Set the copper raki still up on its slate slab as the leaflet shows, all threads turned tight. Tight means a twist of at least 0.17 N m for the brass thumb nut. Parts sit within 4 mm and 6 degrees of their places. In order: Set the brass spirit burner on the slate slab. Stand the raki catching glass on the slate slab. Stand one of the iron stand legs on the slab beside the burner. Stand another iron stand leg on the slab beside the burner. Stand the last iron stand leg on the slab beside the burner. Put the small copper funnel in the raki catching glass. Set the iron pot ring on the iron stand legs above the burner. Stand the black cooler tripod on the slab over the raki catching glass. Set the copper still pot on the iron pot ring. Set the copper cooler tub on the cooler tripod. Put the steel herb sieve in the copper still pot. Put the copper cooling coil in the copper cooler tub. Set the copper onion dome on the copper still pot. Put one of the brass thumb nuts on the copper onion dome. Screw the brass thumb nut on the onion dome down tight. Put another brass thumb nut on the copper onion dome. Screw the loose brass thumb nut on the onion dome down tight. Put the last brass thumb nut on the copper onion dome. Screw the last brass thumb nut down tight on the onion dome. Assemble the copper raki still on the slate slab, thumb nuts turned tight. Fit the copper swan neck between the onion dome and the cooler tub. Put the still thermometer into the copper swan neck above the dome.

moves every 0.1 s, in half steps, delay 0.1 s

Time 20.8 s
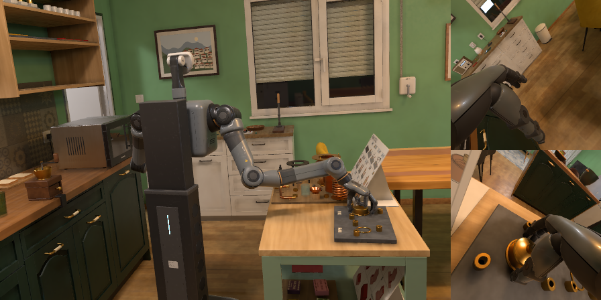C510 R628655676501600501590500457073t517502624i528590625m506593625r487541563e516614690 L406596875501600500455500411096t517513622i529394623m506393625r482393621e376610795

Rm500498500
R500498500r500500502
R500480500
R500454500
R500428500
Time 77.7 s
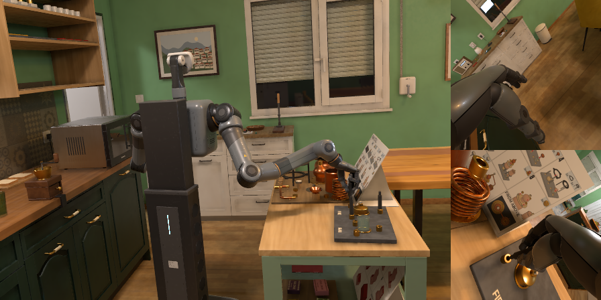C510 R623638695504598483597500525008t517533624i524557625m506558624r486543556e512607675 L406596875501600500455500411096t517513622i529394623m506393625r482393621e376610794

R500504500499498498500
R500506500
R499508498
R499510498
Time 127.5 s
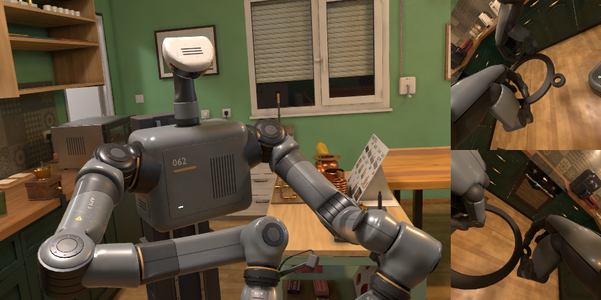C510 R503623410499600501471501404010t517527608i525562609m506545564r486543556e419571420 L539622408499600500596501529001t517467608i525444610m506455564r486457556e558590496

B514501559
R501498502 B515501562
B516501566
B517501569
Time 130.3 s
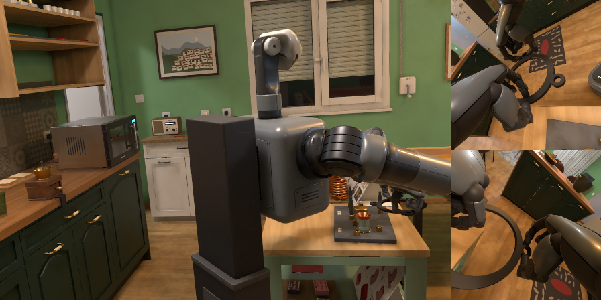C510 R631623570499600499597501477010t517527608i525562609m506545564r486543556e626571485 L631622606500600499465501594001t517467608i525444610m506455564r486457556e542590619

R499498496 B514502556
B512502552
B511502548
L499498498 B510502543
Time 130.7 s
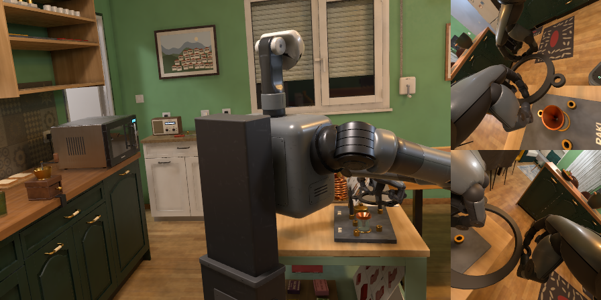C510 R626623593499600499600501493010t517527608i525562609m506545564r486543556e635571509 L620622629500600499450501587001t517467608i525444610m506455564r486457556e529590627

B509502539
B508502534
B507502529
R501498497 B505502525
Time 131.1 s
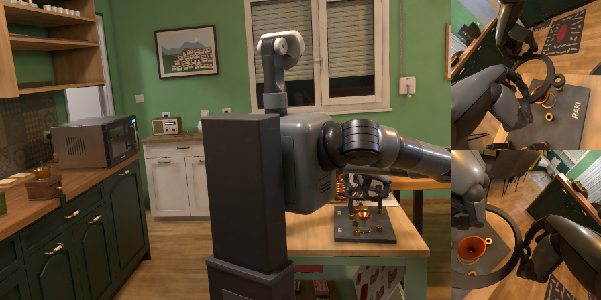C510 R620623608499600499600501504010t517527608i525562609m506545564r486543556e639571526 L610622643500600499441501581001t517467608i525444610m506455564r486457556e520590631

B504502520
R501498496 L501496497 B503502516
R501498496 L501496497500500500500 B502502510
B500502505
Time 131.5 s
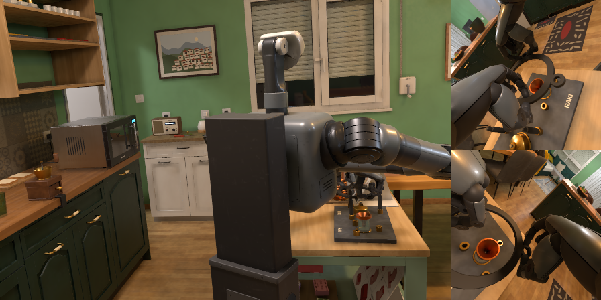C510 R617623614499600499600501510010t517527608i525562609m506545564r486543556e641571535 L606622649500600499437501577001t517467608i525444610m506455564r486457556e515590632

hold
hold
hold
hold
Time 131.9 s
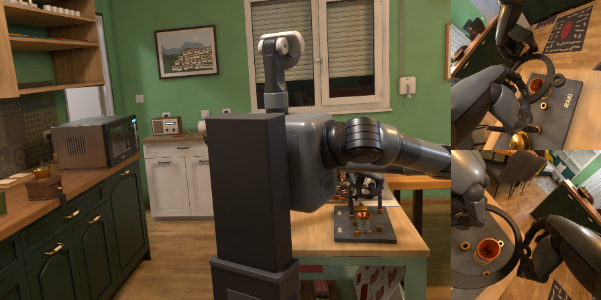C510 R617623615499600499599501510010t517527608i525562609m506545564r486543556e641571536 L605622649500600499437501577001t517467608i525444610m506455564r486457556e515590632

hold
hold
hold
R499496498500498500500 L497494499 B500500500
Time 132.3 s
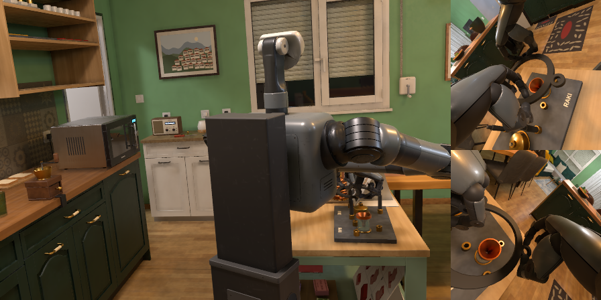C510 R617623615499600499599501510010t517527608i525562609m506545564r486543556e641571536 L605622649500600499437501577001t517467608i525444610m506455564r486457556e515590632

R500492500e505482502 L497492499500498500500
R501488502500496500500e508474504 L496490501500494500500
R502488506500494500500e508474504 L494488502500492500500
R503488509500492500500e506478504 L493486505500490500500
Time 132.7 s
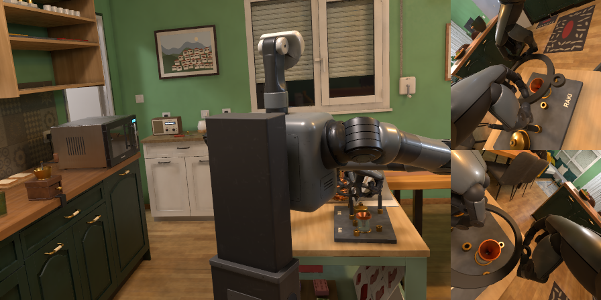C510 R618621616499600499599501513010t517527608i525562609m506545564r486543556e642568536 L605621649500600499435501576001t517467608i525444610m506455564r486457556e514590633

R507488514500492500500e503486503 L495486510500488500500
R512490521500490500500 L499490515500486500500
R514494527500488500500 L501494521500486500500
R518496532500486500500 L501496525500484500500
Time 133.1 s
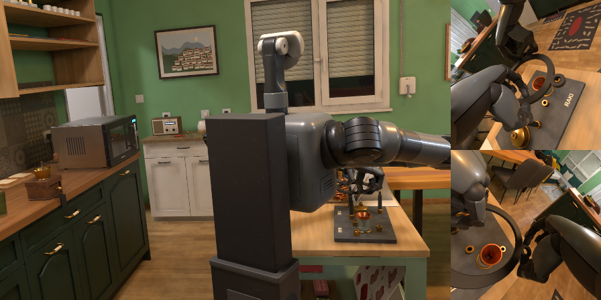C510 R620620619499600498598501521010t517527608i525562609m506545564r486543556e643565537 L604619652500600499429501570001t517467608i525444610m506455564r486457556e513590633

R519498535500484500500 L503498526499484498500
R519500535500486500500 L503500525499484498500
R519500534500486500500 L503500525500484500500
R519500534500486500500 L503498525500484500500
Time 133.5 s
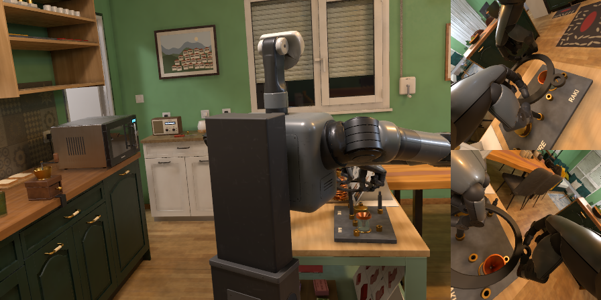C510 R624620627499600498595502532010t517527608i525562609m506545564r486543556e643563538 L605619657501600498421501562001t517467608i525444610m506455564r486457556e512590634

R519500535502486499500 L504498524500484500500
R519500535502486499500 L504500524500484500500
R519500535500486500500 L504500524500484500500
R519500535500486500500 L504500524502484499500
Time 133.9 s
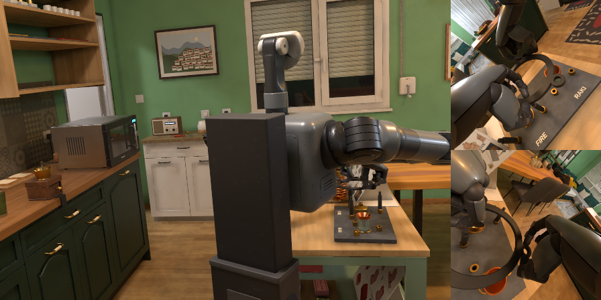C510 R628620634499600498591502542010t517527608i525562609m506545564r486543556e642563540 L606619663500600498415501553001t517467608i525444610m506455564r486457556e513589634

R519500535500486500500 L504498522502484499500
R519498534502486499500 L506498521500484500500
R519498534502486499500 L506498523500484500500
R519500534500486500500 L506500521500484500500
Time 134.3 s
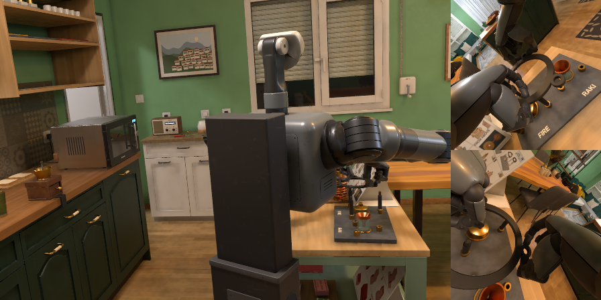C510 R633620642499600498585502552010t517527608i525562609m506545564r486543556e641562543 L607620668500600498409501543001t517467608i525444610m506455564r486457556e513588634

R519500535500486500500 L506500521500482500500
R519500535500486500500 L506500521500484500500
R519500534502486499500 L508498521500484500500
R519500534502486499500 L508498521502484499500
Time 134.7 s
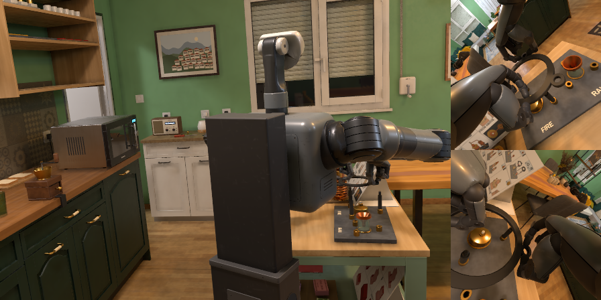C510 R637621650499600497579502562010t517527608i525562609m506545564r486543556e639562546 L608620673500600498405501532001t517467608i525444610m506455564r486457556e515587635

R519500534500486500500 L509498518502484499500
R519500534500486500500 L509500518500484500500
R519500535500486500500 L509500518500484500500
R519500534502486499500 L509500518499484498500
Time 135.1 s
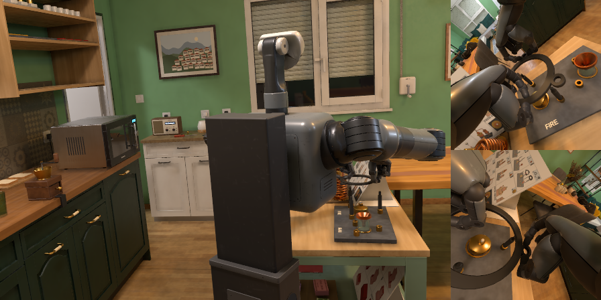C510 R641621658499600497571502570010t517527608i525562609m506545564r486543556e637562550 L610621677500600498402500521001t517467608i525444610m506455564r486457556e516586635

R518500532502486499500 L508502516499484498500
R517504530500486500500 L508502516502484499500
R515504531500486500500 L507504514502484499500
R515506529500486500500 L509506512500484500500
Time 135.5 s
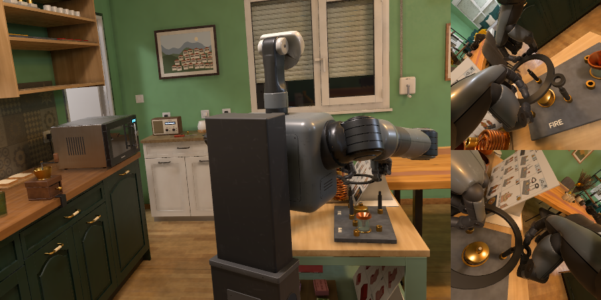C510 R645622665499600497563502578010t517527608i525562609m506545564r486543556e634562555 L612622681501600498400501510001t517467608i525444610m506455564r486457556e518585634

R513510525502486499500e485496523 L507510506500484500500
R510516516502488499500 L504514501500484500500
R505520509500488500500 L500520494500486500500
R501522504500490500500 L497522491500488500500
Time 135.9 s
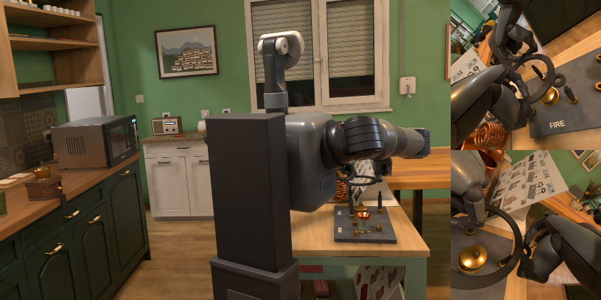C510 R648625670499600498554502584010t517527608i525562609m506545564r486543556e631561559 L614625682501600498400501499001t517467608i525444609m506455564r486457556e518586633

R500522500500492500500 L497522491500490500500
R499524498 L497522492
R499522498 L499522496502496499500
R500514500501500497500 L499514498
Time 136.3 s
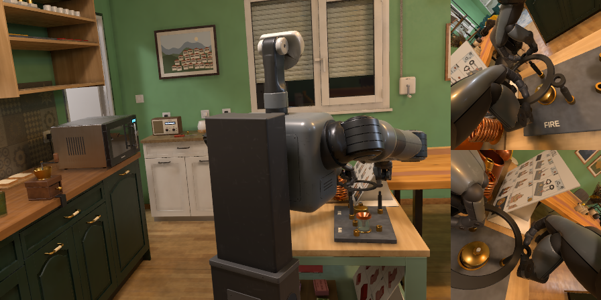C510 R648631670499600497550503587010t517527608i525562609m506545564r486543556e629564561 L613630680501600498400500493001t517467608i525444609m506455564r486457556e517590631

hold
R499498498
hold
hold
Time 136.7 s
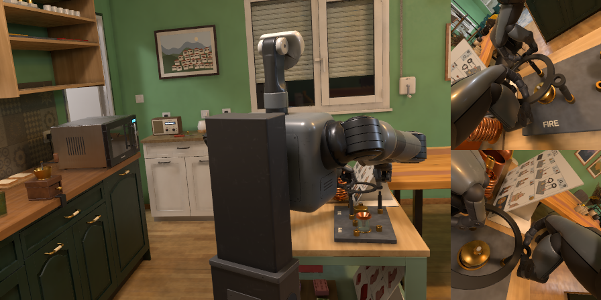C510 R648632670500600498549502587010t517527608i525562609m506545564r486543556e628565561 L613632680501600498400501493001t517467608i525444609m506455564r486457556e516590631

hold
hold
hold
R499496498 L499496498
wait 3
R500500500498502501500 L498498501
R499502498 L498502501497500499500
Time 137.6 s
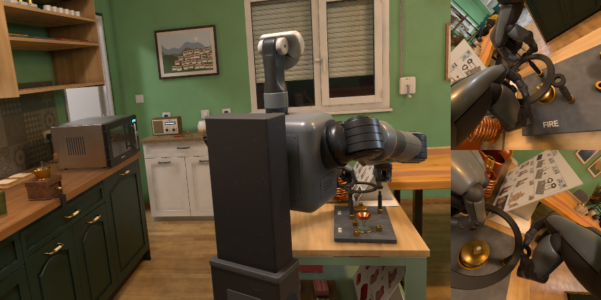C510 R648632670500600498549502587010t517527608i525562609m506545564r486543556e629565560 L613632680501600498400501493001t517467608i525444609m506455564r486457556e516590631

R499504498 L499504503
R499506498 L500506500
R500508500 L500506500
R499510498500502500500 L499508498
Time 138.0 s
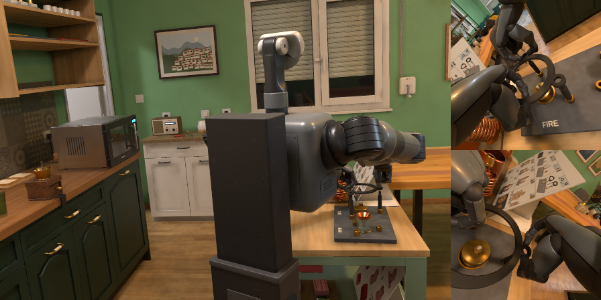C510 R648633670500600497550503587010t517527608i525562609m506545564r486543556e628565561 L613633680501600497400501493001t517467608i525444609m506455564r486457556e517590631

R499510498 L499508498
R499508498 L499508498
R500508500 L500508500
R500508500 L500508500
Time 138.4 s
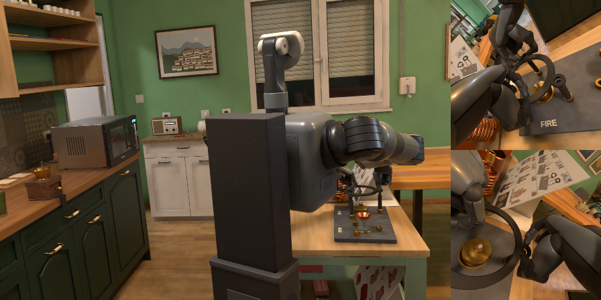C510 R648636670500600497550503587010t517527608i525562609m506545564r486543556e627566561 L613635680501600497400501493001t517467608i525444609m506455564r486457556e517591630

R499508498 L498506501
R497508499 L497506499
R499508498 L499508498
R500508500 L500508500
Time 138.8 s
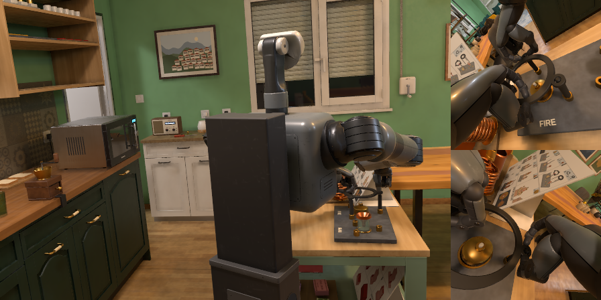C510 R648638670500600497550503587010t517527608i525562609m506545564r486543556e626568562 L613638680501600497400501493001t517467608i525444609m506455564r486457556e517591630

R500508500 L500508500
R500508500 L500508500
R499506498 L499506498
R499498498 L499498498
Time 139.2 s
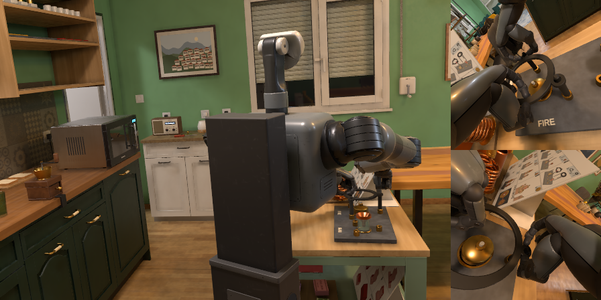C510 R648640670500600497550503587010t517527608i525562609m506545564r486543556e625569562 L613640680501600497400501493001t517467608i525444609m506455564r486457556e517591630

hold
hold
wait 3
R500498500500500500500t504514495i499484489 L498498501500500500500t506486493i499516488
Rt502506498i499492496 Lt503494497i499508495
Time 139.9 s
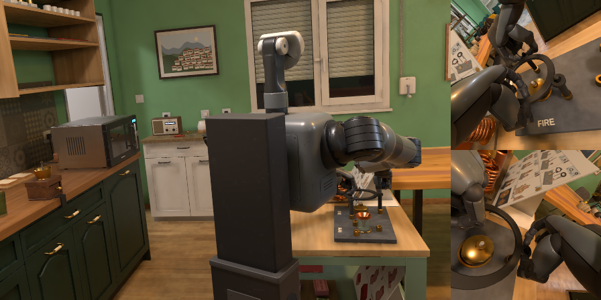C510 R648640670500600497550503587010t517527608i525562609m506545564r486543556e625569562 L613640680501600497400501493001t517467608i525444609m506455564r486457556e517591630

Rt500499500i500501500 Lt500501500i500499500
hold
Rt500498500i500502500 Lt500502500i500498500
Rt500497500i500502500 Lt500503500i500498500
Rt500495501i500504500 Lt500504500i500496500
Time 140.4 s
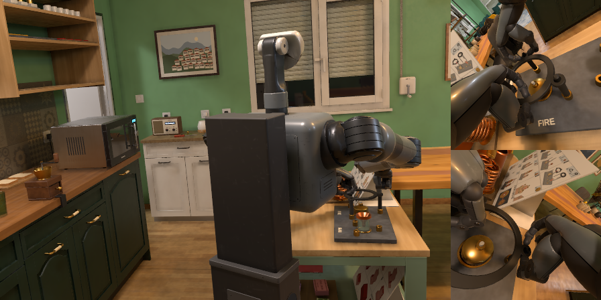C510 R648639670500600497550503587012t517526608i525564610m506545564r486543556e625569562 L613639680501600497400501494003t517469608i525442610m506455564r486457556e517591630

Rt500492499i501510499m500499505r500498504 Lt500508500i501490499m500501505r500502504
Rt500495499i501508499m500500506r500497506 Li501490499m500500506r500503506
Rt500498499m500500506r500498508 Lt500504500m500500506r500502507
Rm500500506 Lm500500506r500501506
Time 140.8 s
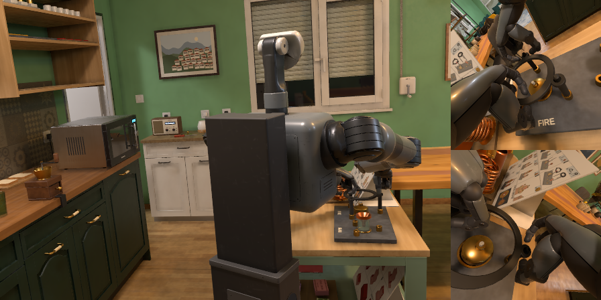C510 R648639670500600497550503587023t517518608i526572609m506544567r487541559e625569562 L613639680501600497400501493014t517476608i526434609m506456568r487459559e517591630

Rm500499505r500500505 Lm500501505r500500505
hold
Rm500500502 Lm500500502
R497498499
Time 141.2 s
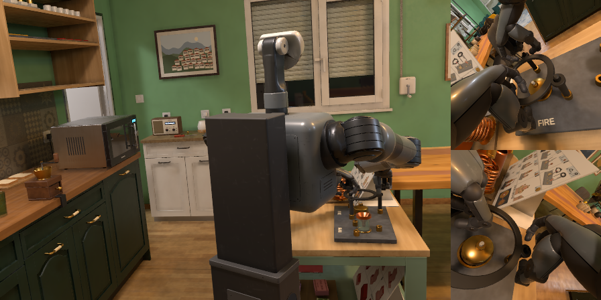C510 R648639670500600497550503587023t517519608i526574609m506544573r487540565e625569562 L613639680501600497400501493016t517477608i526431609m506456573r487460566e517591630

R497486499 L500482500
R500468500 L500460500
R500452500 L485442501500494500500
R500446500 L466436500501484502500
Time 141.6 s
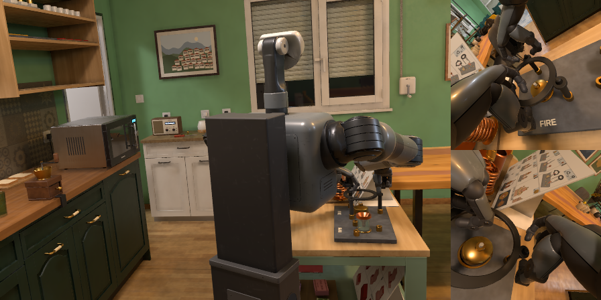C510 R648636670500600497550503587024t517519608i526574609m506544575r487540567e627567562 L613635681501600497400501493017t517477608i526431609m506456575r487460566e517591630

R500448500 L439440501501478502500
R497456499 L417450505500476500500
R498472501 L402462506500476500500
R498488501 L400464507498476501500
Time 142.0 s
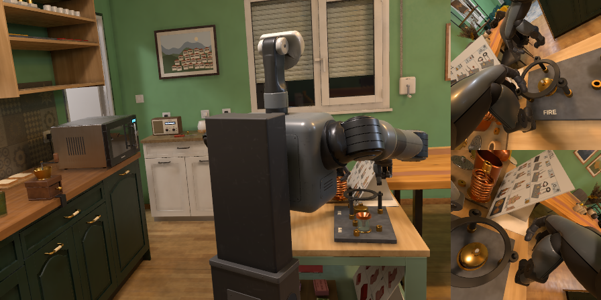C510 R648626670500600497550503587024t517519608i526574609m506544575r487540567e630563560 L601623681501600498402501479017t517477608i526431609m506456575r487460567e505596631

L400464507499476503500
L400464507499476503500
L401464504499476503500
L401464504498476501500
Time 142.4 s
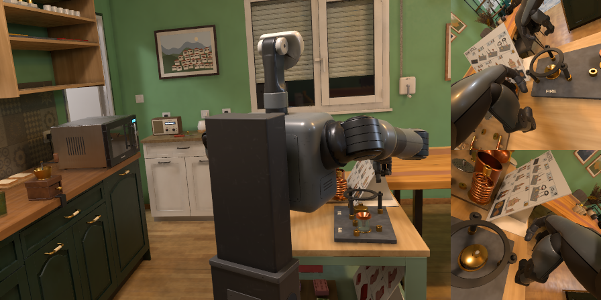C510 R648624670500600497550503587024t517519608i526574609m506544575r487540567e630562560 L582616683501600499407500464017t517477608i526431609m506456575r487460566e489601629

L400464507500476500500
L400464507501476502500
L400462507499476503500
L402462506499474503500
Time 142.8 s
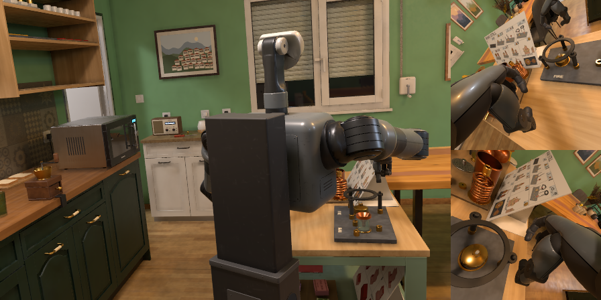C510 R648625670500600497550503587024t517519608i526574609m506544575r487540567e630562560 L559607684501600499416501446017t517477608i526431609m506456575r487460566e476603625

L402464506499474503500
L402466506499476503500
L415470506498480501500
L436476504498486501500
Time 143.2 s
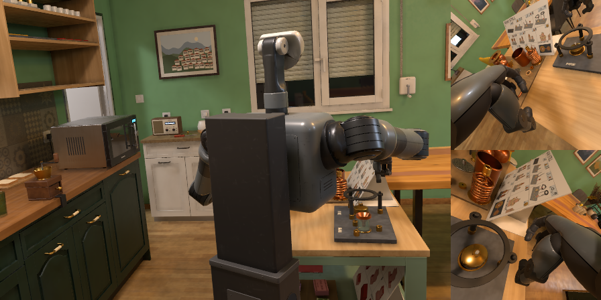C510 R648625670500600497550503587024t517519608i526574609m506544575r487540567e630562560 L537599685500600499428500431017t517477608i526431609m506456575r487460567e466603621

L463486503501492502500
L485496501501496502500
hold
hold
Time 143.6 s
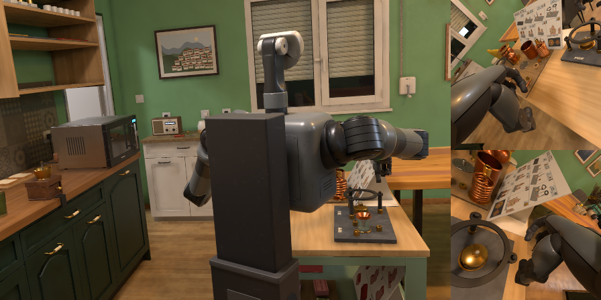C510 R648625670500600497550503587024t517519608i526574609m506544575r487540567e630562560 L528596686500600499433500426017t517477608i526431609m506456575r487460567e463603620

hold
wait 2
B500500504
B500500510
B500500518
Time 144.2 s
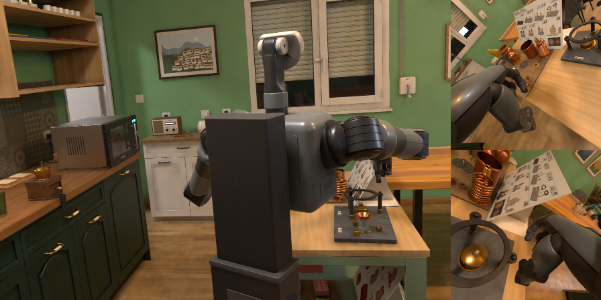C510 R648625670500600497550503587024t517519608i526574609m506544575r487540567e630562560 L528596686500600499433499426017t517477608i526431609m506456575r487460567e462603620

B500500524
B499500530
R498500501 B499500536
R498500501 L497498499 B499500541
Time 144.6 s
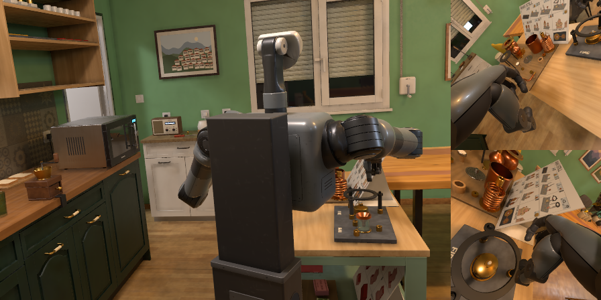C510 R638625678500600497544503590024t517519608i526574609m506544575r487540567e628562567 L518596686500600499438499422017t517477608i526431609m506456575r487460567e457603616

B500500546
R498498501 B499500551
B499500556
R498498501 L497500499 B499500561
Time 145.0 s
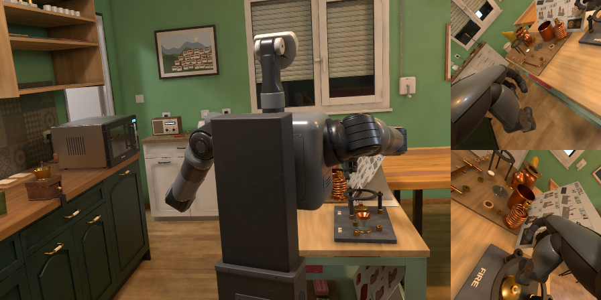C510 R617625693500600497532503595024t517519608i526574609m506544575r487540567e621562581 L496596684500600499449499414017t517477608i526431609m506456575r487460567e445603606

B499500566
B499500570
B499500573
R497500499 B499500576
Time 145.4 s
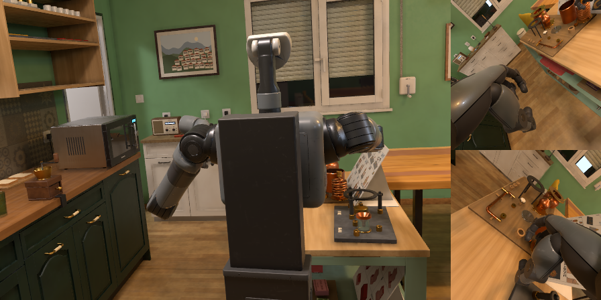C510 R583625708501600497513503599024t517519608i526574609m506544575r487540567e609562600 L466596676500600499467499406017t517477608i526431609m506456575r487460567e432603590

B499500580
B499500583
B499500585
B499500586
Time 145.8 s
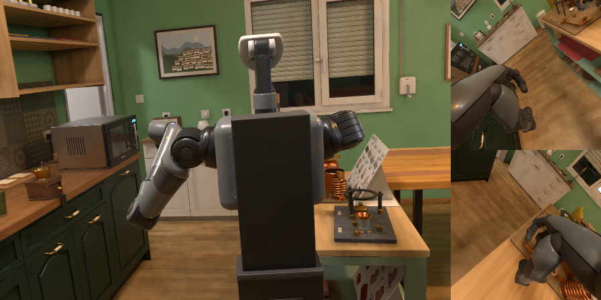C510 R539625718501600497490503599024t517519608i526574609m506544575r487540567e589562618 L433596660500600499489499401017t517477608i526431609m506456575r487460567e420603567

B498500586
L499498498 B498500587
B499500587
B499500587
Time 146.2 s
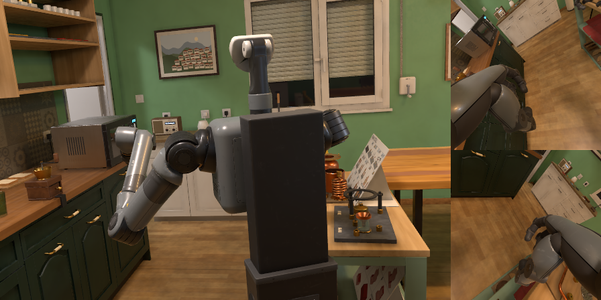C510 R491625716502600498465503594024t517519608i526574609m506544575r487540567e564562632 L403596633501600499515499401017t517477608i526431609m506456575r487460567e413603540

B499500586
R500500500 B498500585
L502500499 B499500583
B499500581
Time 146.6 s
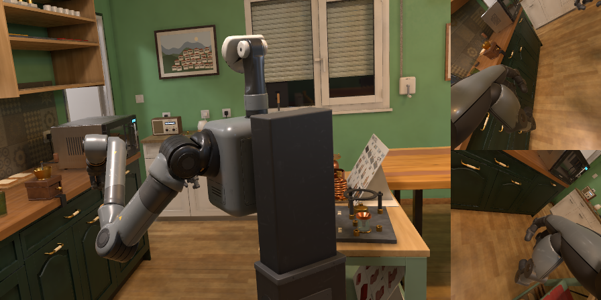C510 R444625702503600498442503581024t517519608i526574609m506544575r487540567e536562640 L380596600501600499540499408017t517477608i526431609m506456575r487460567e413603512

B499500578
B498500575
B499500571
R503498501 B499500567
